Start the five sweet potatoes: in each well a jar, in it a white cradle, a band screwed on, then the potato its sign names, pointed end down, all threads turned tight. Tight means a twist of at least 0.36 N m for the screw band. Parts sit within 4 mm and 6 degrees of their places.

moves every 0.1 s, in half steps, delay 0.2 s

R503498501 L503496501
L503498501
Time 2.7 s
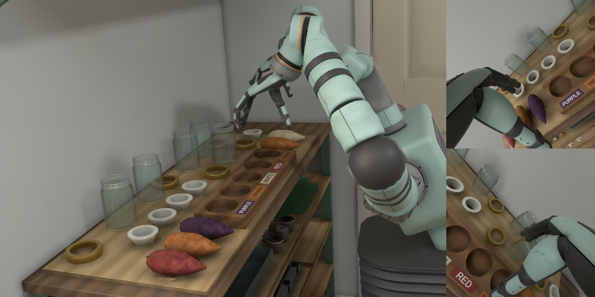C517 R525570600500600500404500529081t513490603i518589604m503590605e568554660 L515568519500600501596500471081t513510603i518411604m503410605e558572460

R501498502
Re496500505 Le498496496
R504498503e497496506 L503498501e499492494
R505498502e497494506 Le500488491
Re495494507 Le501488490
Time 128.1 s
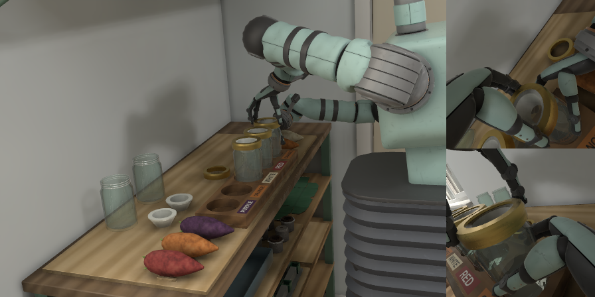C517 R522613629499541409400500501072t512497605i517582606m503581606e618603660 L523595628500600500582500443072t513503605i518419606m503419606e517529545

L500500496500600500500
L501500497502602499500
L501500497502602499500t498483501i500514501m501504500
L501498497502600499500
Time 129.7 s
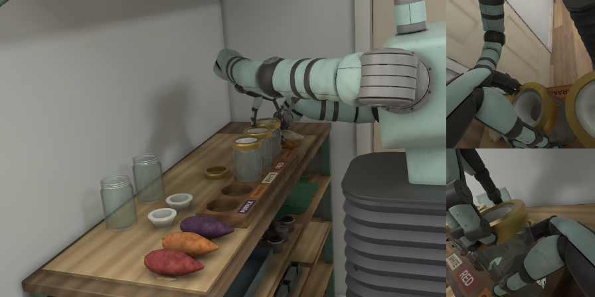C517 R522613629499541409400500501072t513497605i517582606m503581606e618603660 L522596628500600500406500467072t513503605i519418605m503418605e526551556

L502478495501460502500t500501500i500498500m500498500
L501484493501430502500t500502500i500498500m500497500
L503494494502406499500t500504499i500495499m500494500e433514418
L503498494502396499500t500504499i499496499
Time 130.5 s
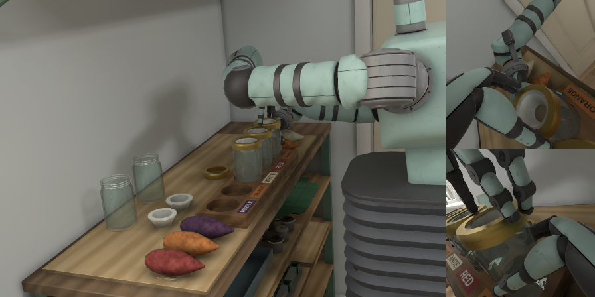C517 R522613629499541409400500501072t512497605i518582606m503581606e619603660 L522593628499600499478499402081t513509604i518412604m503411605e506546533

L501498497502396499500
L502498499503394501500
L501500497501402502500t500496501i500507501m500504500
L501506497501428502500t500490501i500508501m500509500
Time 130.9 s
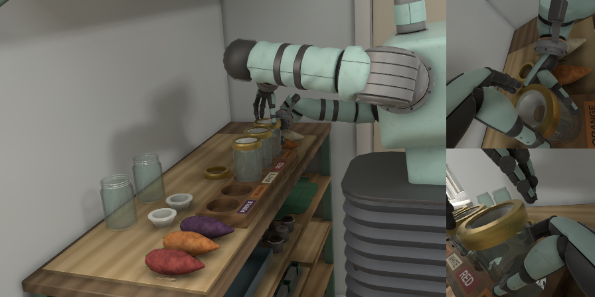C517 R522613629499541409400500501072t512497605i518582606m503581606e618603660 L522594628501600500553499415081t513510604i518412604m503411605e512533540

L501508497500458500500t500490501i500507501m500511500
L501504497500482500500t500497500m500505500
Lt500502501i500501500m500499500
Lt501495502i499506501m500501500
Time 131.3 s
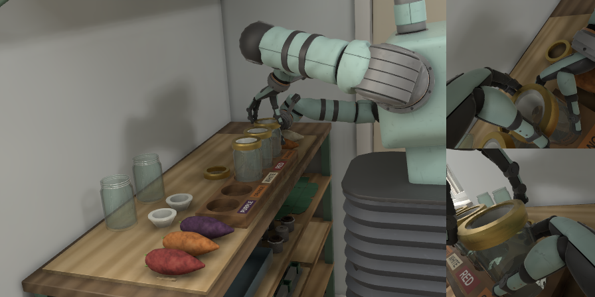C517 R522613629499541409400500501072t512497605i517582606m503581606e618603660 L522595628500600500585500448074t512505603i518418605m504419605e518530547

Lt501487502i499510501m500504500
Lt501482503i499512501m500506500
hold
Lt502482503i500513501m500507500
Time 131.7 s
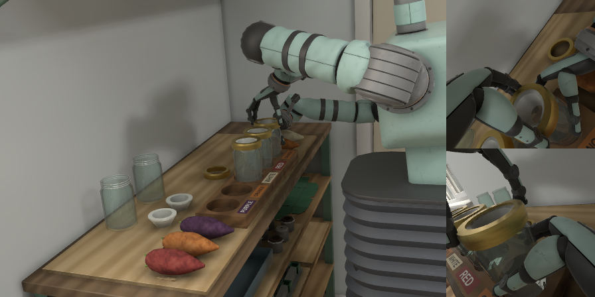C517 R522613629499541409400500501072t512497605i517582606m503581606e618603660 L522596628500600500586500448072t512504605i518420605m503419605e518530547

L501498497500518500500t502473502i500519500m500510500
L501500497500554500500t503469501i499522499m500511499
L502500495500582500500t502469501
Rt502515502i499492502 L502500495500590500500i499521500
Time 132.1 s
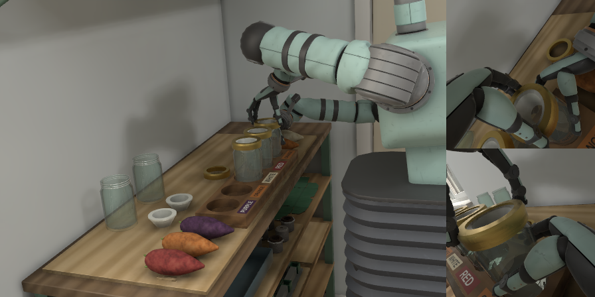C517 R522613629499541409400500501072t512497605i518582606m503581606e618603660 L523596628500600500579500439071t512504605i518420605m503421605e515532544

L501500497500590500500t501469501
L502500499500590500500i500522500
L503500496502592499500
L503500496502592499500
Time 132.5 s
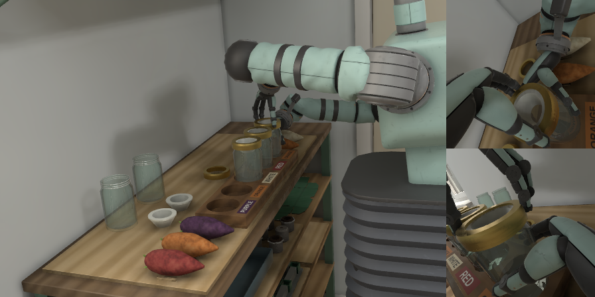C517 R522613629499541409400500502073t512496605i517583606m503580606e618603660 L522596628500600499525499403070t513503605i517420605m503421605e507541534

L501500497502590499500
L501500497502590499500t499470501m501510500
L503500496502584499500
L503500496502570499500
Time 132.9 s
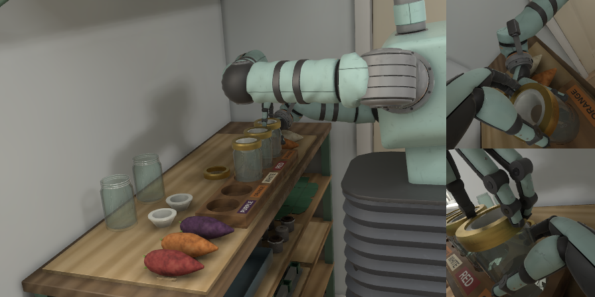C517 R522613629498541409400500502073t513496605i517583606m503580606e619603660 L522596628500600499459499409070t515503605i517420605m503421605e508553536

L504500495500550500500t491469500
L503500494500526500500t487469500m503508500
Rt498515502i500492501 Lt485469500i503522500
Lt483469500
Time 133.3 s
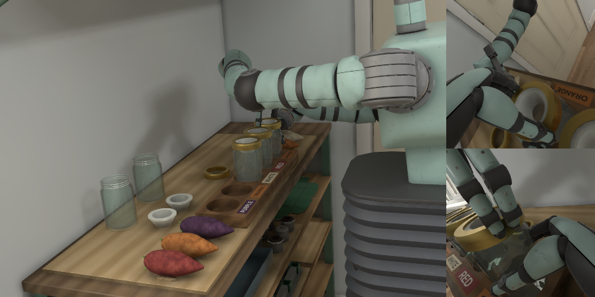C517 R522613630497541409400500503072t515496605i517582606m503579606e619603660 L522596629500600500425500433069t521503605i515421605m501423605e513555543

hold
Lt482469499m504508500
Rt497515502m501492500
hold
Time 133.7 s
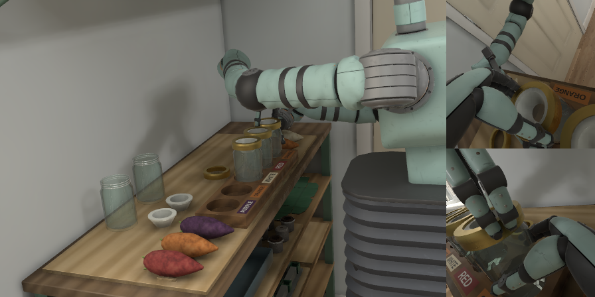C517 R522613630497541409400500503071t514497605i517581606m503579606e619603660 L522596628500600500425500434070t517504605i516421605m502423605e513555543

hold
hold
Rt496515501i501493501 L503500494t487469499i502522500
hold
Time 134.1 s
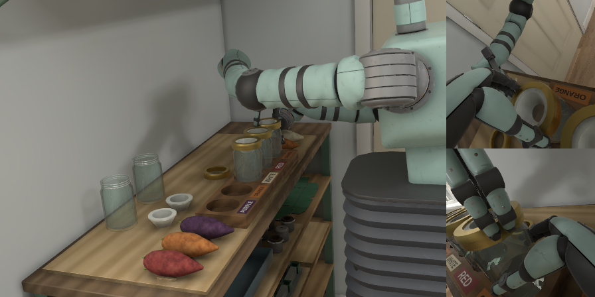C517 R522613630497541409400500503071t514497605i517581606m503580606e619603660 L522596628500600500425500433070t514504605i516421605m502422606e513555543

hold
hold
Rt497512501i501495501m501494500 L503500494500492500500t492475501i501517501m502506500
R499496494t499505501i500498500m500497500 L503500494500480500500t495491501i501507501m501502500
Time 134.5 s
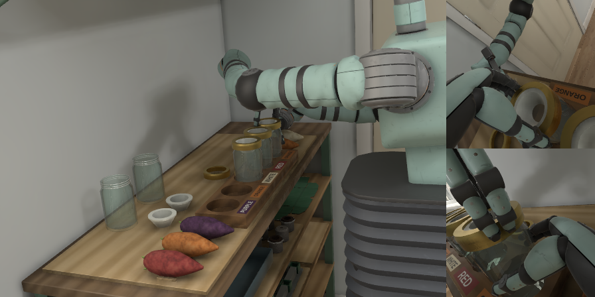C517 R522613630497541409400500503070t513498605i517580606m503579606e619603660 L522596628500600500425500433070t513504605i517421605m503422606e513555543

Rt501500500i500501500m500501500 L502498495500482500500t502500500i499500500m499500500
R501494497t501499500i500501500 L502494495500488500500t503501500i499499500m499499500
R502490512t501499500i500502500m500502500 L500482496t503501500i499498500m500499500
R504484528t501498500i500502500m500502500 L499468494500498500500t501499500i500501500m500501500
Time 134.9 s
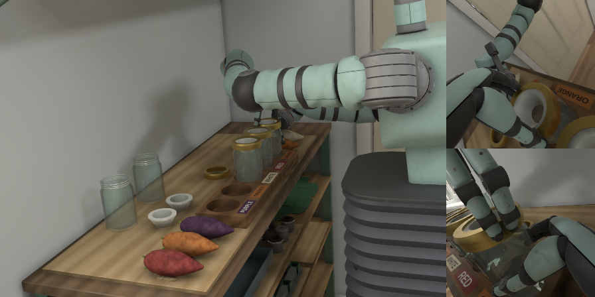C517 R522613630498541409400500502073t512496605i517582606m502581605e619603660 L522596628500600500435500424073t511506605i517420605m503421606e511555539

R502476542t500497499i500503499m500506500 L486462487500494500500t500502500i500498500m500498500
R502472549503498501500t500496499i500504499m501508500 L469464476500488500500i500495500m500494500
R498478542512496501500t500496499i501504499 L443472462500482500500i501495500m501493500
R494486531521492500500 L424482448502478499500e468488445
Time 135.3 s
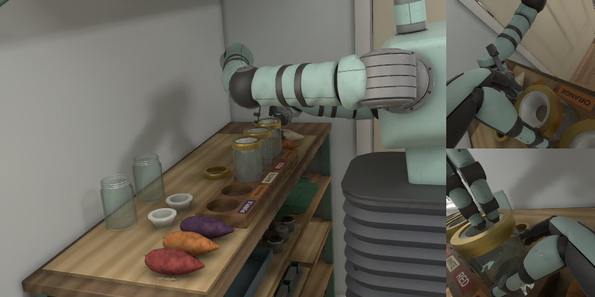C517 R522609637499541409400500501078t513494605i517584606m502585606e617599664 L520590626500600500439500421076t513507604i517418605m502420606e508551536

R488488529528488501500i501503499 L416488441502476499500i501500500
R486492533530486502500t499499500 L414494442500474500500
R484494534533484503500t499499500 L415496444498474501500
R484496534534484504500 L415496444498476501500
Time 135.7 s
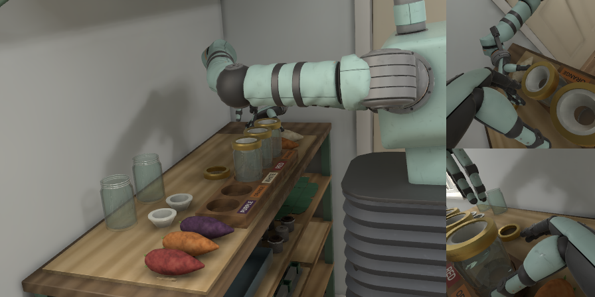C517 R520607646505555417400500494081t513491604i518588605m503589606e612592669 L503586616500600501453501412081t513508604i517414605m503414606e502549523

R482496535534486504500 L415496444500476500500
R480498531534486504500 L416496441500474500500
R482498530533484507500 L414496442501474502500
R482500530534484509500 L414496442501474502500
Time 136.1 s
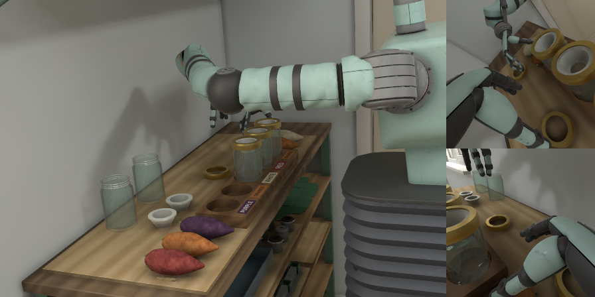C517 R517608654512574434402500482081t513490603i518588605m503589606e603586671 L484586604501600500471500404081t513508604i518416606m503414606e498549512

R480502531534486509500 L417498443498476501500
R480502531533486510500 L415496444498476501500
R482502530533486511500 L415496444500474500500
R484504529532486512500 L415500444501474502500e498492496
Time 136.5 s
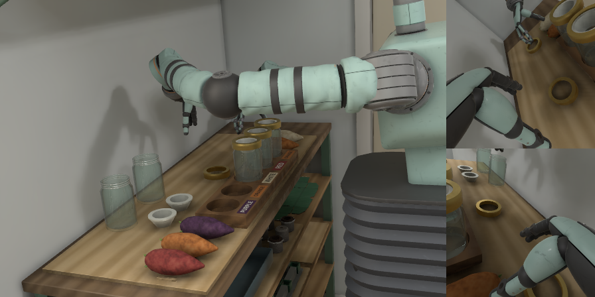C517 R512609662513589456404500471081t513490603i518588605m503589606e597583672 L464586592500600500490500401081t513508604i518416606m503414606e497549506

R483508527532484512500 L420506445499476503500
R483510527532484512500 L429510449499478503500
R486514525530486513500 L451518463500484500500
R489516522527488513500 L473520480500488500500
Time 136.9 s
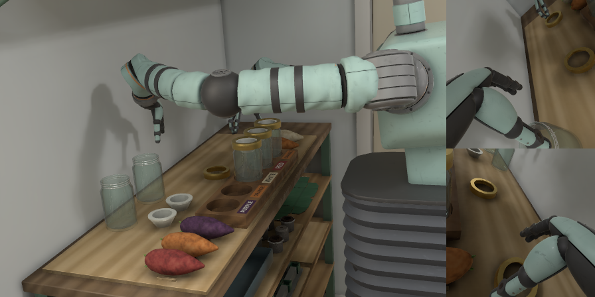C517 R508612670509598480408500460081t513490603i518588605m503589606e593582671 L446587580500600500509500400081t513508604i518416606m503414606e497548506

R493516513522490511500 L491510491
R499512503514494509500 L500500496
R502504499
R501498497503498501500
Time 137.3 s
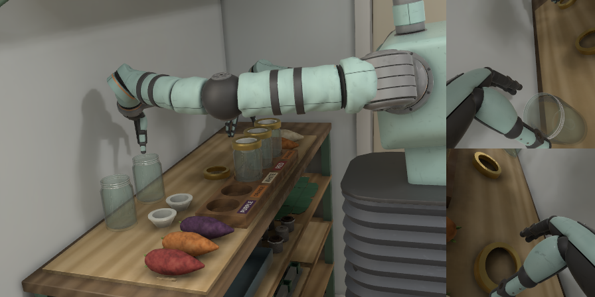C517 R505616675501600498412500452081t513490603i518588605m503589606e594584670 L440591577501600500516500401081t513508604i518416606m503414606e497550507

hold
hold
hold
R504496498
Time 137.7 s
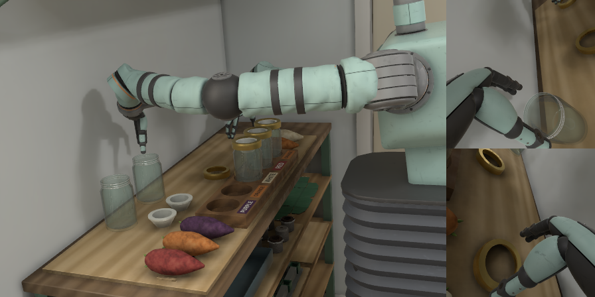C517 R505617675500600500413500451081t513490603i518588605m503589606e593584670 L440591577500600500516500401081t513508604i518416606m503414606e497550507

L505496497
hold
hold
hold
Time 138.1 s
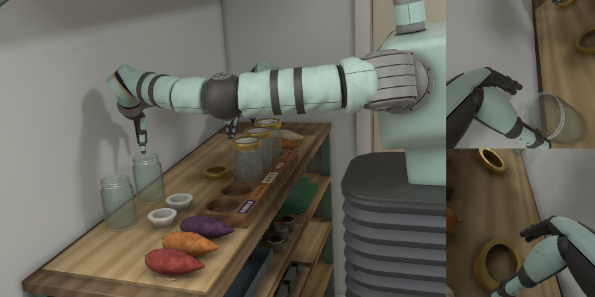C517 R505617675500600500413500451081t513490603i518588605m503589606e594584670 L440591577500600500516500401081t513508604i518416606m503414606e497550506

hold
hold
hold
hold
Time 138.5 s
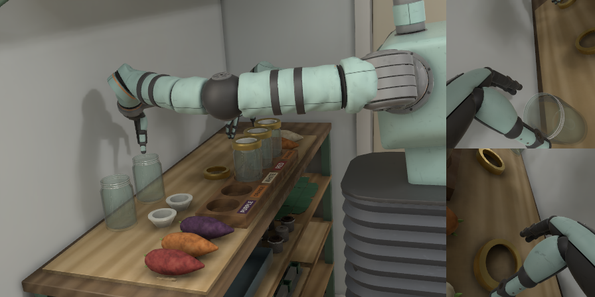C517 R505617675500600500413500451081t513490603i518588605m503589606e594584670 L440591577500600500516500401081t513508604i518416606m503414606e497550506

hold
hold
L505510497
L505524497
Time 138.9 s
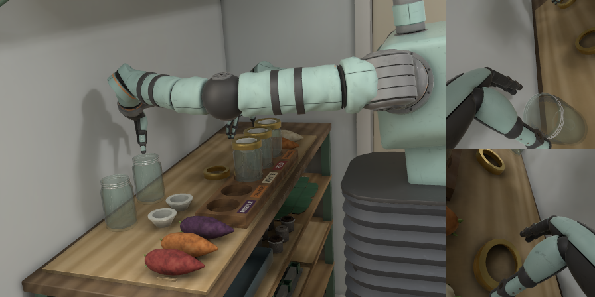C517 R505617675500600500413500451081t513490603i518588605m503589606e594584670 L440591577500600500516500401081t513508604i518416606m503414606e497550506

L503534496
L503536496t500495501i500499500m500502500
L503526496t500490501i500505500m500507500
L503514496t500487500i500509499m500511499
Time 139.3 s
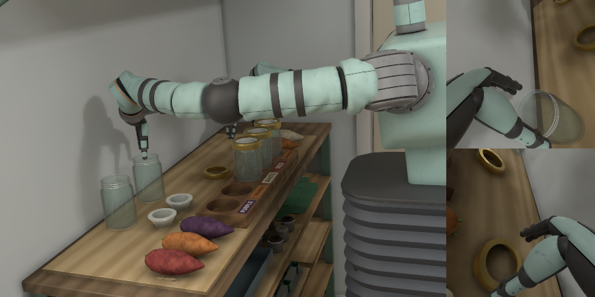C517 R505617675500600500413500451081t513490603i518588605m503589606e594584670 L440597577500600500516500401080t513508604i518416606m503414606e498553507

L504504498i500509499m500511499
Lt500503500i500503500m500505500
Lt500497500m500501500
Lt500487501i500506501m500502501
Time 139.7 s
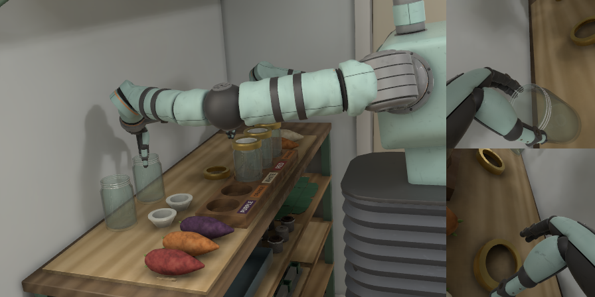C517 R505617675500600500413500451081t513490603i518588605m503589606e594584670 L440600577500600500516500401063t513499604i518422605m503423605e498555507

L504498495t501477499i500511500m500504500
L504494495t501477499i500513500m500506500
L503482496m500507499
L504466498i499514500m500508499
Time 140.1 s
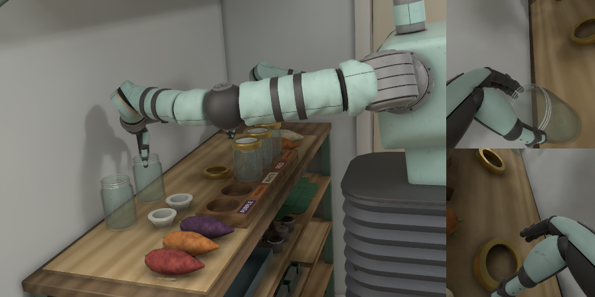C517 R505617675500600500413500451081t513490603i518588605m503589606e594584670 L440600577500600500516500401062t512497605i518423606m503423605e498555506

L516456496500498500500
L529452491500496500500
L554458482501494502500e493476433
L579468478500494500500e498474417
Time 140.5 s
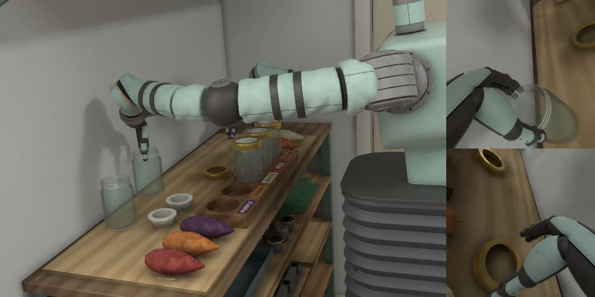C517 R505617675500600500413500451081t513490603i518588605m503589606e594584670 L442594576500600500517500401061t513497605i517423606m503424605e497551501

L595478474501494497500e505476417
L600482475501492497500
L602484474501492497500
L602488474501492497500
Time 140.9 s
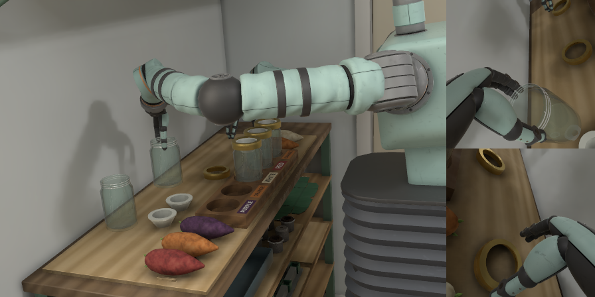C517 R505616675500600500413500451081t513490603i518588605m503589606e594584670 L459588572499600500522500402061t513497605i517423606m503424605e498545482

L600488475499492498500
L600490475499492498500
L597496477499494498500
L586502478501494497500
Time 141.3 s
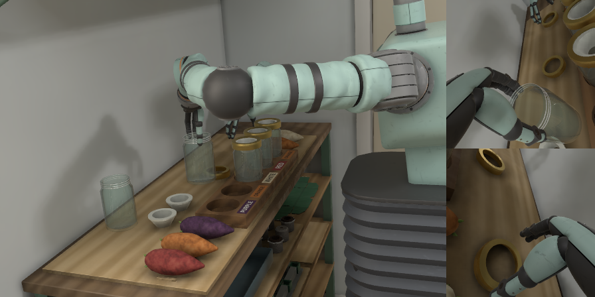C517 R505617675500600500413500451081t513490603i518588605m503589606e594584670 L481586567499600500528500404061t513497605i517423606m503424605e501539471

L560510486
L536516492499496498500
L516510496
hold
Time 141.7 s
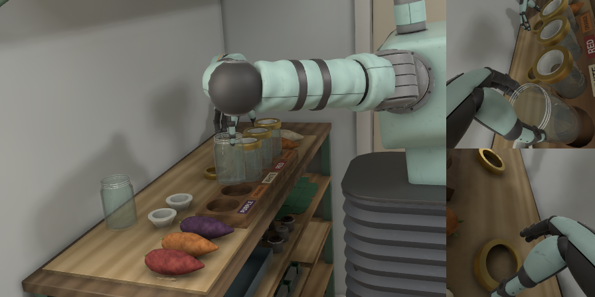C517 R505616675500600500413500451081t513490603i518588605m503589606e593584670 L496588563500600500532500405061t513497605i517423606m503424605e503539467

hold
hold
hold
hold
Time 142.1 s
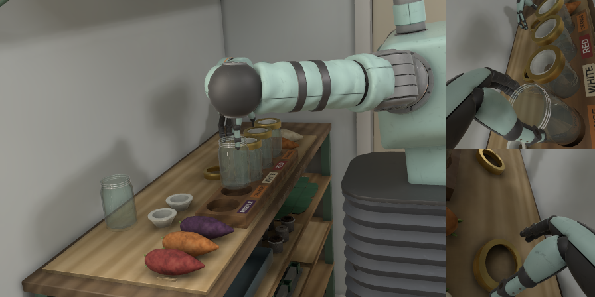C517 R505617675500600500413500451081t513490603i518588605m503589606e593584670 L497589563500600500533500406061t513497605i517423606m503424605e503539467

hold
L500498500
hold
hold
